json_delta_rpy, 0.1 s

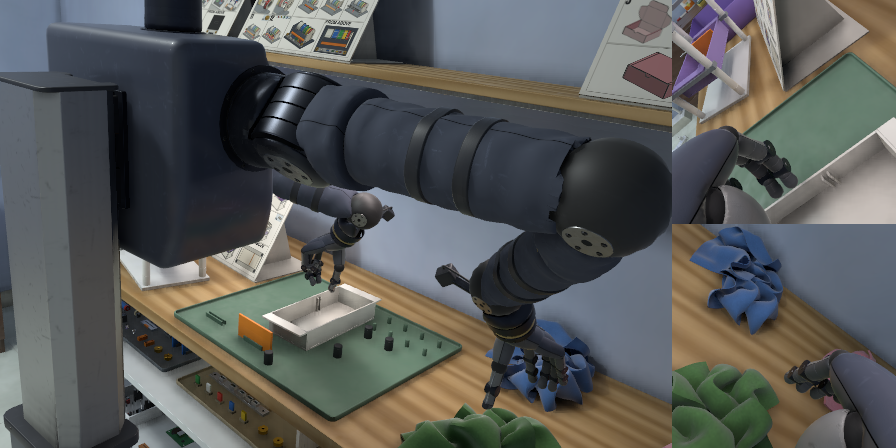R 359 -403 151, 0 0 -100, 98 -19 0, 96, tips 15 -12 123, 21 106 124, 4 106 125, -13 107 122, -28 104 102. L 522 113 101, -1 1 -100, -5 -100 -1, 32, tips 15 -23 124, 24 -70 125, 6 -70 125, -10 -41 66, -21 -39 60. Base. Camera -450 -694 653, 74 60 -31, 65 -76 8

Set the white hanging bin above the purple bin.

{"left": {"position": {"x": 0.3, "y": -3.5, "z": -4.5}, "rotation": {"roll": 0.1, "pitch": -0.2, "yaw": 0.3}}}
